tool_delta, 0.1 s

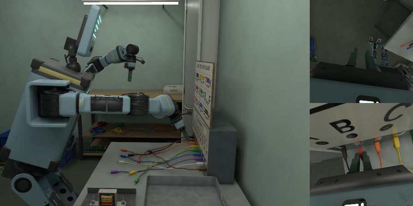R 188 449 1244, 50 87 -1, -2 0 -100, 11. L -176 156 1624, -11 99 -2, 19 0 -98, 24. Base. Camera 508, 0 19 98, 100 0 0

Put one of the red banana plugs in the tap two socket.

R508500505500501500489 L501500500 B500500500
